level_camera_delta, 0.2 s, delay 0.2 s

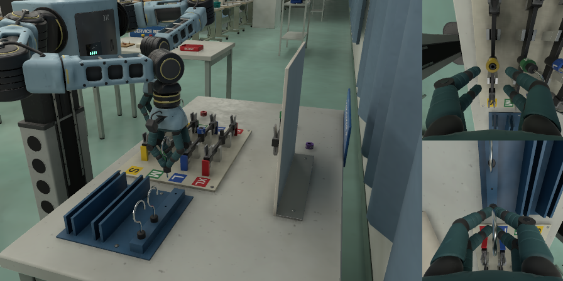R -97 393 787, 0 100 -1, -95 1 31, 0, tips 19 -6 131, 19 8 131, -19 4 131, -19 -7 130. L -170 413 1128, -1 100 -1, 95 1 -31, 40, tips 18 29 131, 19 -28 131, -19 -28 131, -19 28 131. Base. Camera 523, 0 40 92, 100 0 0

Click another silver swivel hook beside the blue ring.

R522476604500500500500t500503499i500494497m500495498r500504498 L509422516500500500500t500500500i500500500m500500500r500500500 B500500500
